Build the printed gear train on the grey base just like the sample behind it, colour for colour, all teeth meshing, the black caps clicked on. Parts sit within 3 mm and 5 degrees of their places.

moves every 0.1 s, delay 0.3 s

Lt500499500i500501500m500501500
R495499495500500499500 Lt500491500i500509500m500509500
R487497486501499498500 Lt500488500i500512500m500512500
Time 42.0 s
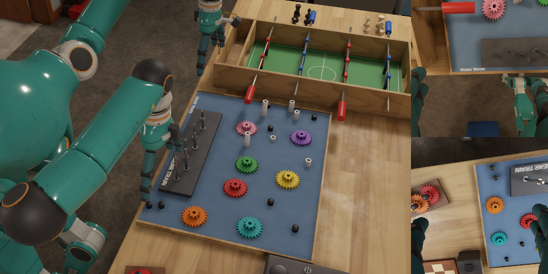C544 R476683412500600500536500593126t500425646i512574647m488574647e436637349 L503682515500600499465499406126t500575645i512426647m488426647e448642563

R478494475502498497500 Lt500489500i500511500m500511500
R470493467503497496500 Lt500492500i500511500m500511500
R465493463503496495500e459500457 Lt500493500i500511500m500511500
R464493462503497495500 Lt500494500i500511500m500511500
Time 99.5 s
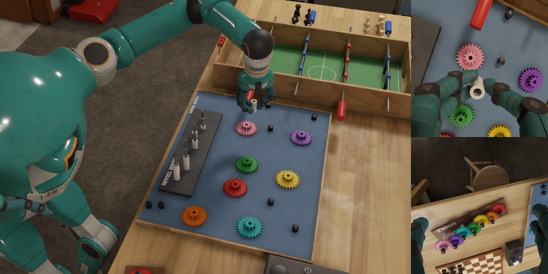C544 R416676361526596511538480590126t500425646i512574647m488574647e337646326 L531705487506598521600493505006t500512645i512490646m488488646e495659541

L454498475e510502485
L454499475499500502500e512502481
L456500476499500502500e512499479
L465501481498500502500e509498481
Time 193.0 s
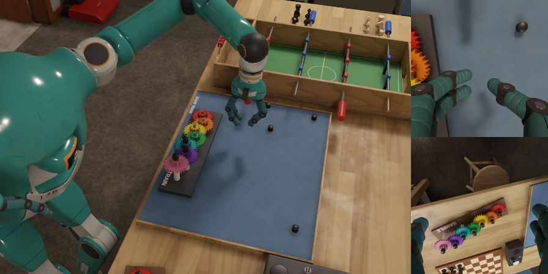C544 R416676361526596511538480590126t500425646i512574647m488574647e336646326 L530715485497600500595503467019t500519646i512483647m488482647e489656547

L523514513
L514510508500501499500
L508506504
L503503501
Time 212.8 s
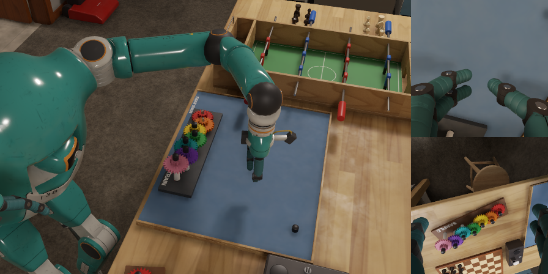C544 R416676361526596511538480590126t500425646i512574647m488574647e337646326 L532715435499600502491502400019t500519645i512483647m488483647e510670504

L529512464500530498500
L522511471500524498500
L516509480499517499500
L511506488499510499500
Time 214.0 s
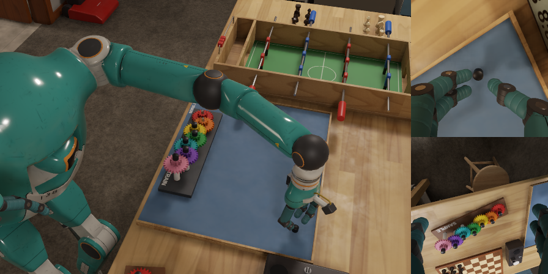C544 R416676361526596511538480590126t500425646i512574647m488574647e337646326 L552724407502600502423503437019t500519645i512483647m488483647e504672464

L501511500
L501508500
L500505500
hold
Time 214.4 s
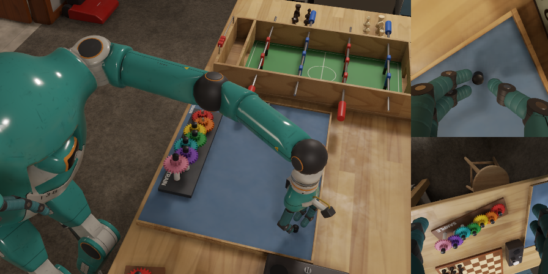C544 R416676361526596511538480590126t500425646i512574647m488574647e337646326 L552728407502600502423503437019t500519645i512483647m488483647e504674464

hold
Lt500496500i500505500m500505500
Li500506500m500506500
Lt500496501m500506500
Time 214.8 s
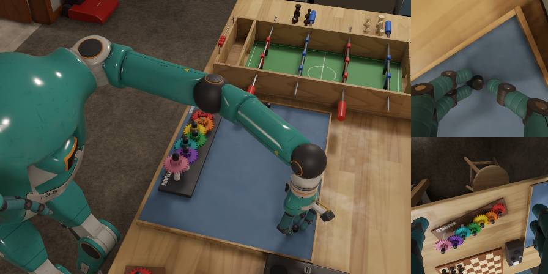C544 R416676361526596511538480590126t500425646i512574647m488574647e337646326 L552731407502600502423503437019t500519645i512483647m488483647e504675464

Lt500496500i500506499m500506499
Lt500495500i500506500m500506500
Lt500499500m500506500
Lt500497499i500502499m500502499
Lt500496498m500502498
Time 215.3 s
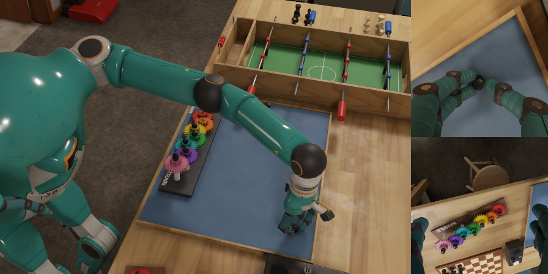C544 R416676361526596511538480590126t500425646i512574647m488574647e337646326 L552731407502600502423503437009t500515646i512489647m488489647e504675464

L499499501
L497492505500501500500
L493484511500504500500
L486484522500507500500
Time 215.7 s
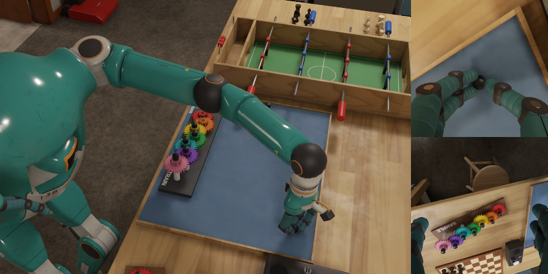C544 R416676361526596511538480590126t500425646i512574647m488574647e337646326 L552731407502600502423503437007t500515646i512490647m488490647e504675464

L479488532500510500500
L475490539500512500500
L472490542500514501500
L471490544500514501500
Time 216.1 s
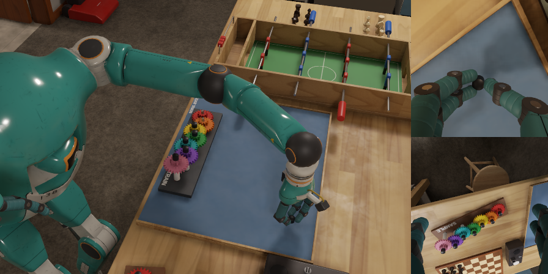C544 R416676361526596511538479590126t500425646i512574647m488574647e337646326 L549725412503600502419503441007t500514646i512489647m488490647e507673475

L471491544500514501500
L472492544500514501500
L472492544500515501500
L471493544501515501500e485486548
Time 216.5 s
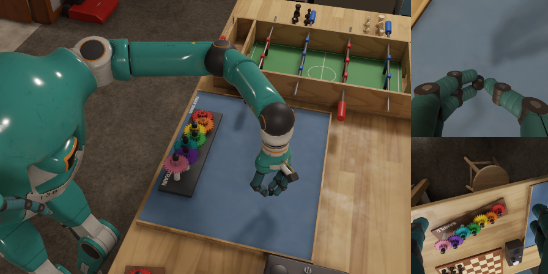C544 R416676361526596511538479590126t500425646i512574647m488574647e337646326 L538721431504600501409504458007t500514646i512489647m488490647e510672500

L471493544501514501500e481482547
L471493544500514502500
L472494544500514502500
L472495543500514501500
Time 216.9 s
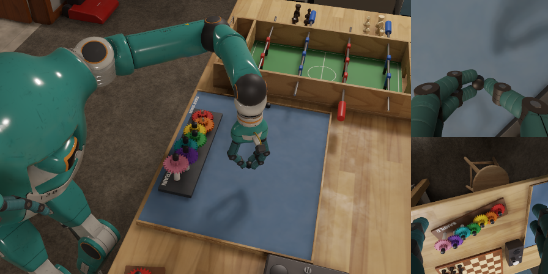C544 R416676361526596511538479590126t500425646i512574647m488574647e337646326 L525717450504600500402504479007t500514646i512489647m488490647e505667523

L471495543500515501500
L471495544500515501500
L472496543500514501500
L476498536500511501500
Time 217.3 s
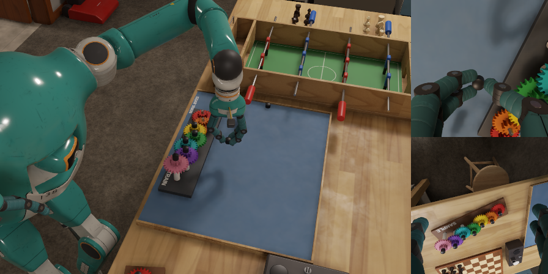C544 R416676361526596511538479590126t500425646i512574647m488574647e336646326 L513715470504600499400504501007t500514646i512489647m488490647e493658543

L482500527500509501500e464482516
L489502518500506500500
L494502511500503500500
L497502506501501501500i500503499
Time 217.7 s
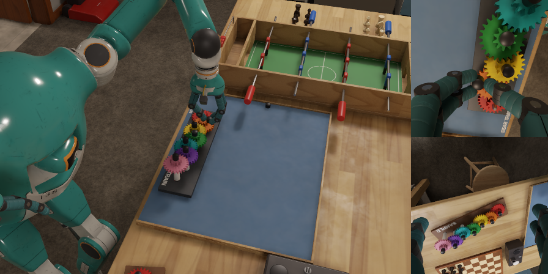C544 R416675361526596511538479590126t500425646i512574647m488574647e336646326 L501713488503600498402504521007t500514646i512489647m488490647e472643558

hold
L500500500
hold
hold
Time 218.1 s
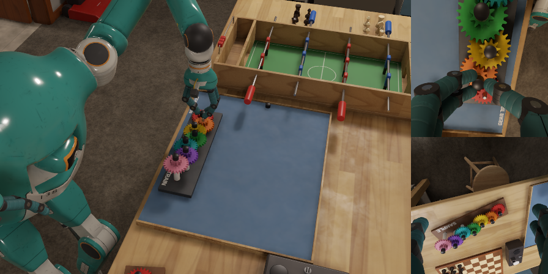C544 R416676361526596511538480590126t500425646i512574647m488574647e336646326 L498714494503600498404503527007t500514646i512489647m488490647e464640561

L501502500
L502506500499500500500
L501508500
L501507500
L500507500
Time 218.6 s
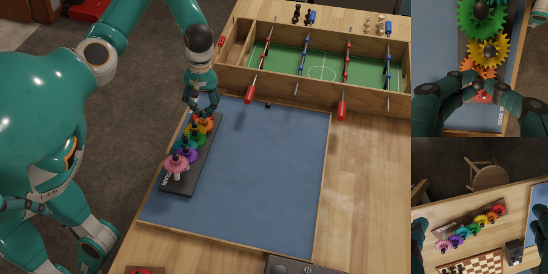C544 R416676361526596511538480590126t500425646i512574647m488574647e337646326 L498714494503600499404503527007t500514646i512489647m488490647e464641561

L500506500t500498499
Lt500499500i500501500m500501500
L500501500t500501500i500499500m500499500
Lt500502500i500498500m500498500
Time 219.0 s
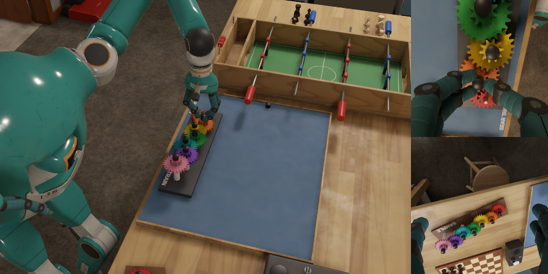C544 R416676361526596511538480590126t500425646i512574647m488574647e337646326 L498717494503600498404503527007t500514646i512489647m488490647e465641561

Lt500503500i500497500m500497500
Lt500503500i500496500m500496500
Lt500501500i500496500m500496500
hold
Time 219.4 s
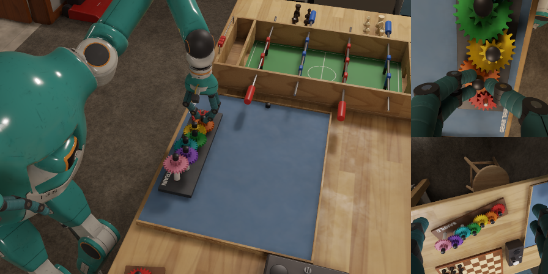C544 R416676361526596511538480590126t500425646i512574647m488574647e337646326 L498718494503600498404503527010t500515646i512488647m488489647e465641561

hold
L500495500
L500488500501500501500
L496489501
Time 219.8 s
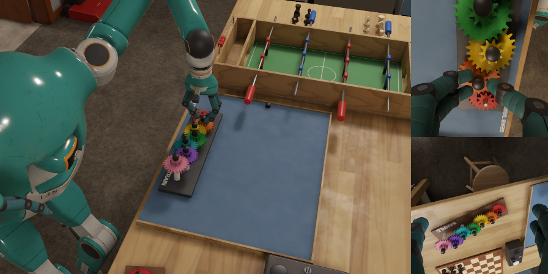C544 R416676361526596511538480590126t500425646i512574647m488574647e337646326 L498718494503600498404503527016t500517646i512484647m488485647e465641561

L491496503501501502500
L492501503
L496504501
L499505500
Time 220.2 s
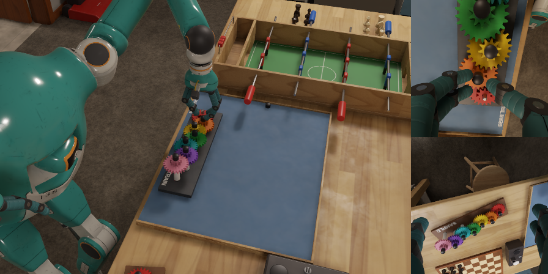C544 R416676361526596511538480590126t500425646i512574647m488574647e336646326 L497715494502600499404502527016t500517646i512484647m488484647e464640561

L500505500
L500505500
L500505500
L500505500
